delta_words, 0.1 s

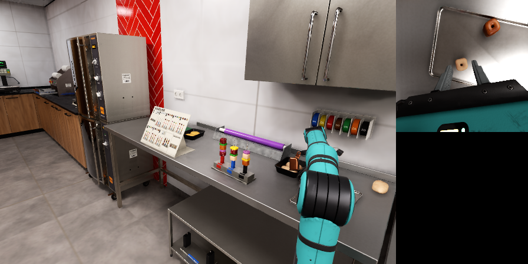R 624 538 946, 31 94 -14, -42 0 -91, 45. Base. Camera 602, 0 31 95, 100 -1 0

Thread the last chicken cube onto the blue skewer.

R right 1 down 4 away 1 tipaway 0 B500500500
